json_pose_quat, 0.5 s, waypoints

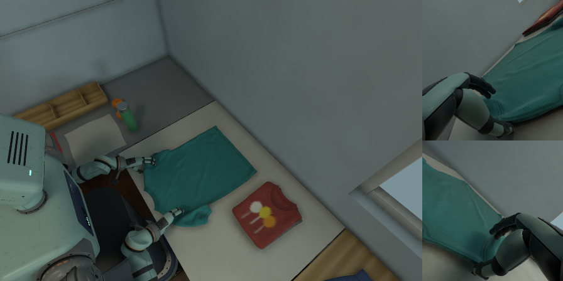R 334 -101 32, 39 15 -91, 91 10 41, 57, tips 13 4 104, 18 74 105, 3 74 106. L 334 171 32, 39 -14 -91, -91 10 -41, 57, tips 13 -4 105, 18 -74 105, 4 -74 105. Base. Camera 347 -417 980, 28 49 -83, 84 -54 -3
{"right": {"position": [0.334, -0.101, 0.032], "rotation": [0.101, 0.643, 0.735, 0.189], "gripper": 0.057, "thumb": [0.013, 0.004, 0.104], "index": [0.018, 0.074, 0.105], "middle": [0.003, 0.074, 0.106]}, "left": {"position": [0.334, 0.171, 0.032], "rotation": [0.102, -0.644, 0.734, -0.188], "gripper": 0.057, "thumb": [0.013, -0.004, 0.105], "index": [0.018, -0.074, 0.105], "middle": [0.004, -0.074, 0.105]}, "base": [0.000, 0.000, 0.000]}

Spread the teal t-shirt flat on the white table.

{"right": {"position": [0.333, -0.101, 0.112], "rotation": [0.103, 0.645, 0.732, 0.193]}, "left": {"position": [0.333, 0.171, 0.110], "gripper": 0.058, "thumb": [0.013, -0.004, 0.104], "middle": [0.004, -0.075, 0.105]}}
